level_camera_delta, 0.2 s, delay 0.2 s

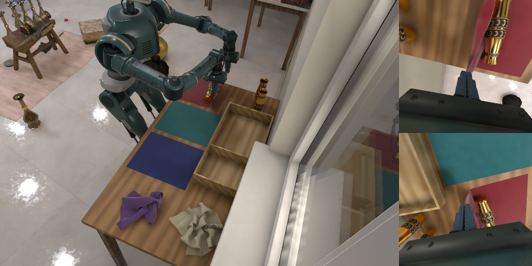R 145 981 1144, 8 100 -4, -92 9 38, 2. L 225 981 1330, 8 100 -3, -92 9 39, 2. Base. Camera 1102, 5 76 65, 100 -6 0

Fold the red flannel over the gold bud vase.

R466489515497500492502 L465489515496500493502 B500500500
